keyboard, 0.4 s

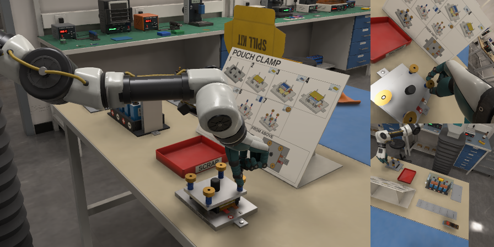R 118 439 717, 0 100 0, 70 0 72, 3, tips 3 33 125, 27 58 126, 7 44 76, -9 40 68, -21 39 61. Base. Camera 514, 0 40 92, 100 1 0

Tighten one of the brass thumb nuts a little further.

> x3 thumb 6 0 -1 index -7 3 0 little 0 0 1
